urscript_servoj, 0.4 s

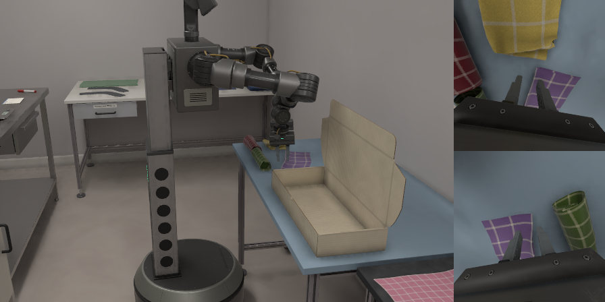R joints 83 24 -113 115 -67 -23 107, 429 -159 48, 11 3 -99, -95 31 -9, 31. L joints 88 4 -119 91 -55 -6 68, 493 32 46, 5 -10 -99, 95 -31 8, 30. Torso joints 790. Base. Camera -221 -1989 776, 20 92 -34, 98 -21 -1
servoj([1.4442, 0.4136, -1.9722, 2.0140, -1.1665, -0.4002, 1.8726]) # right
rq_move(183) # right
servoj([1.5335, 0.0736, -2.0806, 1.5944, -0.9594, -0.0975, 1.1891]) # left
rq_move(185) # left
set_torso([0.790])
set_base([0.000, 0.000, 0.0000])

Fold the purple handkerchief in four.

servoj([1.4770, 0.4445, -1.9605, 1.8891, -1.0902, -0.2595, 1.4829]) # right
rq_move(174) # right
servoj([1.5164, 0.0664, -2.0191, 1.6126, -1.0275, -0.1071, 1.4476]) # left
rq_move(173) # left
set_base([0.000, 0.000, -0.0004])
